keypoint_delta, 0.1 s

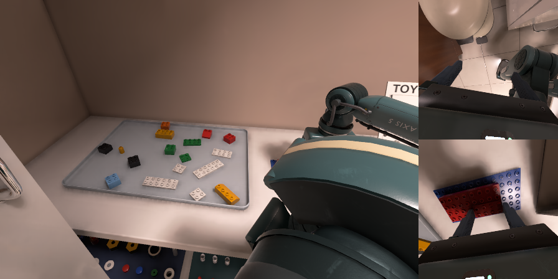R 300 384 393, 0 100 -1, 99 -1 -15, 62. L -262 678 -237, -8 99 -10, 53 13 84, 110. Base. Head -50 36. Camera 1206, 0 58 81, 100 0 0

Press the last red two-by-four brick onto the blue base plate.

R500495500500501500500501500 L500500500 E500500
